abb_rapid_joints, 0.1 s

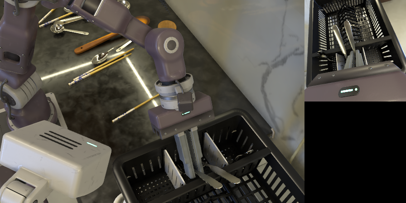R joints 52 17 20 111 -52 45 -87, 377 -374 261, -1 -56 -83, -100 1 1, 7. Camera 166 -632 881, 27 57 -78, 90 -43 -1
MoveAbsJ [51.7,17.3,20.2,111.4,-52.1,45.3,-87.4], vmax, fine, tool0;
g_MoveTo 7.4;

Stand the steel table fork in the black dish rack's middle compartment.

MoveAbsJ [51.3,17.6,19.7,113.0,-53.4,44.0,-85.4], vmax, fine, tool0;
g_MoveTo 0.0;
